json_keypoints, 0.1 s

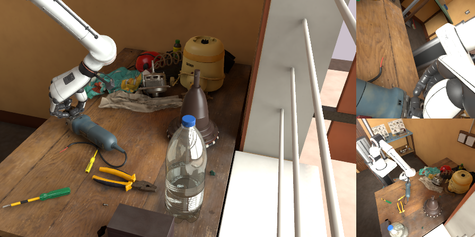R 483 54 824, -11 26 -96, -93 -36 1, 0, tips 24 55 155, 26 78 157, 9 62 105, -14 57 93, -30 55 84. Base. Camera 711 -999 1511, 14 81 -56, 99 -15 3
{"arm": {"points": [496.8, 22.7, 938.9, 492.8, 57.8, 823.7, 474.1, 50.7, 824.0], "thumb": [24.2, 55.3, 154.9], "index": [26.2, 78.4, 157.0], "middle": [8.8, 61.6, 105.1], "ring": [-14.0, 57.2, 93.3], "little": [-30.2, 55.2, 84.4]}, "base": [0.0, 0.0, 0.000]}

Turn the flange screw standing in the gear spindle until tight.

{"arm": {"points": [492.4, 22.0, 939.1, 492.9, 57.3, 823.9, 473.4, 52.6, 824.2], "thumb": [24.2, 55.3, 153.9], "index": [26.2, 77.3, 157.0], "middle": [8.6, 61.9, 105.7], "ring": [-14.1, 57.3, 93.5], "little": [-29.9, 55.2, 85.1]}, "base": [0.1, 0.1, 0.000]}
